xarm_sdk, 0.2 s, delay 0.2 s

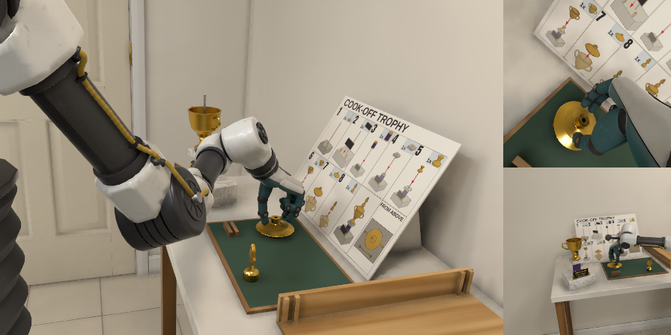R 500 -508 44, 6 3 -100, 52 -86 0, 41, tips 15 19 124, 23 75 125, 6 74 125, -10 40 66, -22 39 59. Base. Camera -458 -440 498, 94 -1 -34, 1 -100 6
arm.set_servo_cartesian([500.2, -508.4, 44.3, 179.7, -4.1, 31.0])
arm.set_gripper_position(359)
arm.move_thumb(15.0, 18.8, 124.3)
arm.move_index(23.5, 74.7, 125.3)
arm.move_middle(6.3, 73.9, 124.9)
arm.move_ring(-9.8, 40.1, 66.0)
arm.move_little(-21.5, 39.3, 59.4)
base.move(0.0, 0.0, 0.0)

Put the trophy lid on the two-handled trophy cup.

arm.set_servo_cartesian([500.5, -508.6, 44.7, 179.7, -4.1, 31.0])
arm.set_gripper_position(274)
arm.move_thumb(15.0, 23.7, 124.3)
arm.move_index(23.5, 69.7, 125.3)
arm.move_middle(6.3, 69.9, 124.9)
arm.move_ring(-9.9, 39.9, 66.0)
arm.move_little(-21.3, 39.3, 59.8)
base.move(-0.1, -0.1, 0.0)
